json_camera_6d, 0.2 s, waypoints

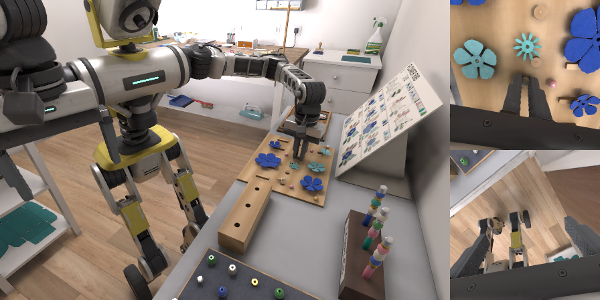R -226 32 349, 0 83 55, -73 38 -57, 110. L 238 18 753, 1 83 56, -79 -34 52, 11. Base. Camera 457, 0 -83 -56
{"right": {"position": [-0.226, 0.032, 0.349], "rotation": [0.683, 0.404, -0.609, -0.731, 0.380, -0.567], "gripper": 0.110}, "left": {"position": [0.238, 0.018, 0.753], "rotation": [-0.618, 0.442, -0.649, -0.786, -0.339, 0.518], "gripper": 0.011}, "base": [0.000, 0.000, 0.000]}

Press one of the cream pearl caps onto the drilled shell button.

{"right": {"position": [-0.226, 0.032, 0.349], "rotation": [0.683, 0.404, -0.609, -0.731, 0.380, -0.567], "gripper": 0.110}, "left": {"position": [0.238, 0.014, 0.750], "rotation": [-0.619, 0.442, -0.649, -0.786, -0.339, 0.517], "gripper": 0.000}, "base": [0.000, 0.000, 0.000]}
